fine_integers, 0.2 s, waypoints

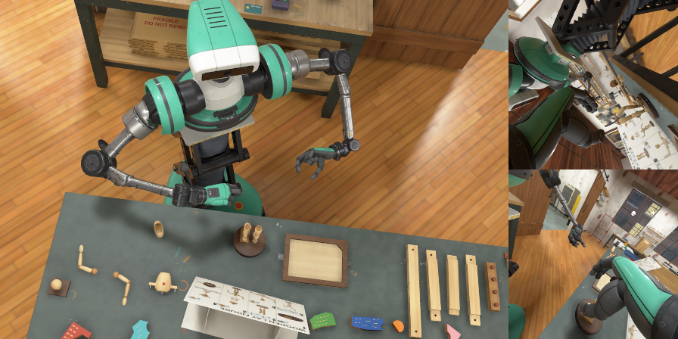R 313 -87 1114, -4 38 -92, 24 90 36, 58, tips 15 10 124, 23 83 126, 6 84 125, -10 40 66, -21 39 59. L 315 254 1040, 61 -79 -7, 78 62 -6, 44, tips 15 -17 124, 24 -76 125, 7 -76 125, -10 -41 66, -22 -39 60. Base. Camera 980 -490 2926, -36 27 -90, 41 91 11
31250,-8709,111370,-3587,-29802,-5804,5844,1487,1016,12392,2333,8345,12556,618,8374,12513,-975,4015,6581,-2087,3909,5942,31523,25370,103957,6944,15475,-7358,4384,1473,-1730,12439,2404,-7613,12513,653,-7614,12503,-991,-4052,6573,-2162,-3881,5986,0,0,0

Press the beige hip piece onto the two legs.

29810,-13475,109574,-3910,-29976,-5704,5834,1497,985,12393,2332,8363,12556,616,8392,12515,-976,4042,6644,-2143,3909,5955,31566,25429,103959,6940,15476,-7354,4399,1479,-1732,12440,2404,-7643,12511,645,-7657,12494,-993,-4054,6488,-2080,-3861,5948,-1,-18,10
